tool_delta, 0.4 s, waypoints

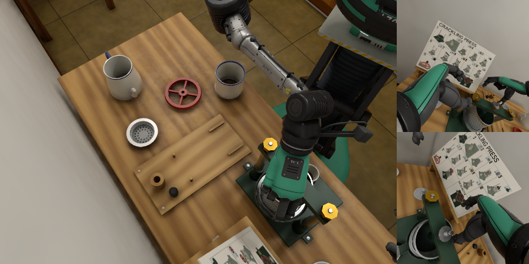R 167 660 160, 0 100 0, -25 0 -97, 84, tips 14 -2 125, 24 96 126, 6 96 125, -10 41 66, -21 39 60. L 351 596 71, -81 42 40, 44 0 90, 53, tips 14 -13 125, 23 -80 126, 6 -81 126, -10 -40 66, -21 -39 60. Base. Camera 917, -3 91 42, 100 3 0

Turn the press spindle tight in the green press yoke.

R529473501500500500501t499500500i500500500m500500500l500500500 L500500500 B500500500
